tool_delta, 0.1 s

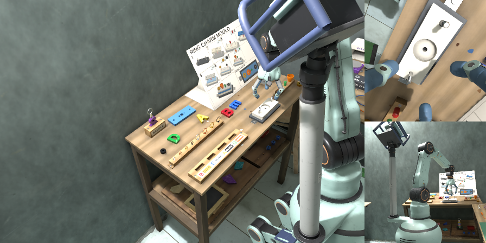R 296 836 1055, 1 100 1, -74 0 67, 72, tips 0 -45 147, 37 22 146, -37 22 146. Base. Camera 923, -6 68 73, 100 9 0

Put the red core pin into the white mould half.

R441500496500501497501t500501500i501500500m499501500 B500500500
